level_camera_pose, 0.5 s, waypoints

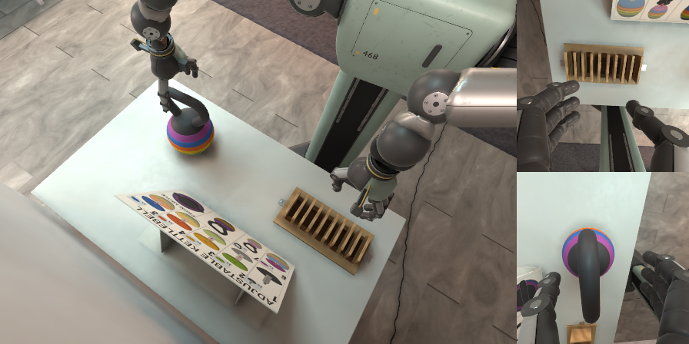R -184 659 573, 3 99 13, 39 -13 91, 107, tips 0 -67 149, 23 58 147, 0 58 146, -23 58 147. L 249 624 247, 1 100 0, -81 1 58, 60, tips 0 40 145, 23 -38 146, 0 -38 146, -23 -37 146. Base. Camera 899, 5 90 44, 100 -6 0
R454665393503599513539487591107t500500500i500500500m500500500r500500500 L562656312501600500419501558060t500500500i500500500m500500500r500500500 B500500500

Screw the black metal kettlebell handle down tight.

R458667386500600501540499592115t500492497i500501500
